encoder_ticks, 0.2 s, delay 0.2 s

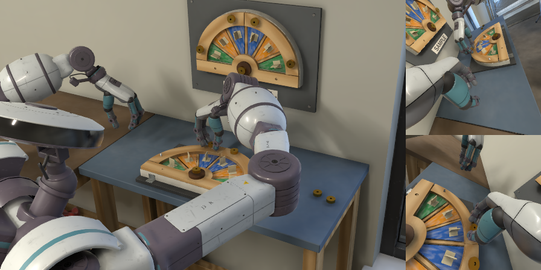R joints 129 4 -86 68 111 -62 -35, 779 288 908, 0 2 -100, -7 100 2, 25, tips 20 34 153, 34 80 154, 9 79 154. L joints 147 94 -97 108 110 -70 -29, 601 525 949, 1 1 -100, -74 68 0, 32, tips 22 -32 154, 34 -84 155, 9 -84 155. Torso joints 264. Camera -110 -924 1755, 51 72 -48, 80 -60 -5
3516,2093,1071,2816,3312,1340,1654,25,20,34,153,34,80,154,9,79,154,3722,3120,949,3282,3300,1249,1715,32,22,-32,154,34,-84,155,9,-84,155,264

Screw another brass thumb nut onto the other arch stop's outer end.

3522,2123,1061,2872,3310,1361,1678,24,21,34,153,34,80,154,9,79,154,3722,3119,949,3283,3299,1248,1718,32,22,-32,154,34,-84,155,9,-84,155,264
